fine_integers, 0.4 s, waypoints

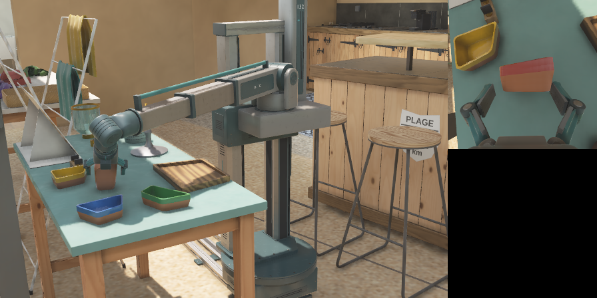R 248 -769 845, -65 12 -75, 28 96 -9, 94. Base. Camera 1823 -1164 1368, -85 44 -28, 47 88 -3
24765,-76907,84513,-3815,-23845,-150,9364,0,0,0

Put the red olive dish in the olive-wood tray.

24961,-75254,92079,-4047,-27307,836,8561,-19,-4,0
